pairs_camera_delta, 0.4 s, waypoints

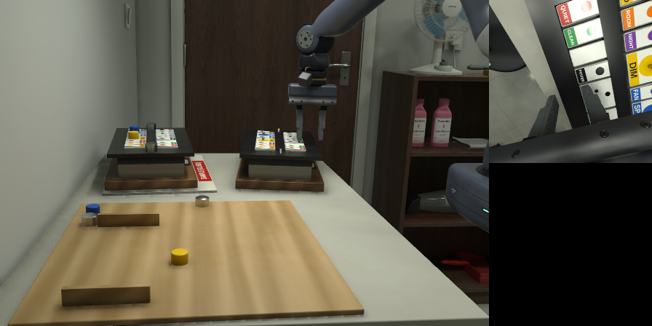R 157 -67 1209, -2 97 22, -100 -3 4, 39. Base. Camera 308, 2 -97 -23

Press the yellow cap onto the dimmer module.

position x=+1 y=-26 z=-6 | base forward=+0 left=+0 turn_left=+0.0
